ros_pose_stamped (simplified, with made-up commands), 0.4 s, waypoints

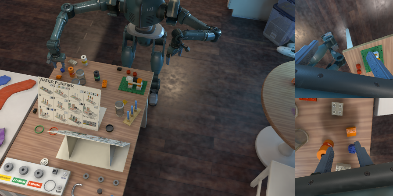R 493 -505 118, 1 -1 -100, 11 -99 1, 48. L 347 277 242, 0 0 -100, 83 -57 0, 110. Base. Camera 1658 308 1567, -58 -9 -81, -20 98 4
right_pose: {position: {x: 0.4932, y: -0.5052, z: 0.1176}, orientation: {x: 0.998, y: 0.055, z: 0.003, w: 0.005}}
right_gripper: {position: 0.0476}
left_pose: {position: {x: 0.3470, y: 0.2772, z: 0.2423}, orientation: {x: -0.885, y: -0.466, z: 0.000, w: 0.002}}
left_gripper: {position: 0.1100}
base: {forward: 0.0000, left: 0.0000, turn_left: 0.000}

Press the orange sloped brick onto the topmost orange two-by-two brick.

right_pose: {position: {x: 0.4994, y: -0.5334, z: 0.0611}, orientation: {x: 1.000, y: 0.024, z: 0.006, w: 0.002}}
left_pose: {position: {x: 0.3472, y: 0.2773, z: 0.2421}, orientation: {x: -0.885, y: -0.466, z: 0.001, w: 0.002}}
base: {forward: 0.0000, left: -0.0001, turn_left: 0.000}
